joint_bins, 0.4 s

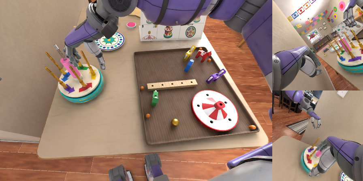R joints 121 35 -85 113 84 -53 16, 466 46 943, -2 11 -99, 41 91 9, 74, tips 15 1 125, 21 89 126, 4 92 125, -12 90 121. L joints 96 94 -80 108 150 -16 -68, 518 362 909, 43 -24 -87, -76 42 -50, 10, tips 15 -34 125, 21 -60 126, 4 -59 125, -12 -60 122. Torso joints 344. Base. Head -18 59. Camera 174 -21 1207, 48 -16 -86, -31 -95 0

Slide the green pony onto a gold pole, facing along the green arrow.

113 184 122 160 150 136 94 129 128 136 128 128 123 128 128 121 128 128 122 128 128 128 128 128 127 128 129 28 128 128 128 128 128 128 128 128 128 128 128 128 127 128 128 128 128 128
